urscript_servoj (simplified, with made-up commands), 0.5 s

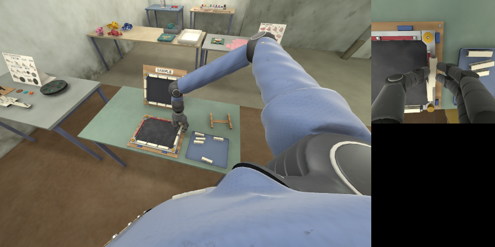R joints 89 38 -120 110 -63 -9 -69, 648 -211 79, -3 -2 -100, -66 -75 3, 12, tips 0 -18 176, 15 16 178, -15 16 178. Torso joints 915. Base. Camera 128 -35 872, 56 -24 -80, -39 -92 0
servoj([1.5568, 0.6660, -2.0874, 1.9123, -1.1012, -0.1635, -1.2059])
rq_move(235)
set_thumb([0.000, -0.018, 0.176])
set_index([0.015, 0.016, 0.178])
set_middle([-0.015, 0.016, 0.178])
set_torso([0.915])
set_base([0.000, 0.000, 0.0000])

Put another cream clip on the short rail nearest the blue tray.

servoj([1.5562, 0.6530, -2.0888, 1.8910, -1.0894, -0.1635, -1.2833])
rq_move(255)
set_thumb([0.000, -0.008, 0.172])
set_index([0.015, 0.008, 0.175])
set_middle([-0.015, 0.009, 0.176])
set_base([0.000, 0.000, 0.0004])
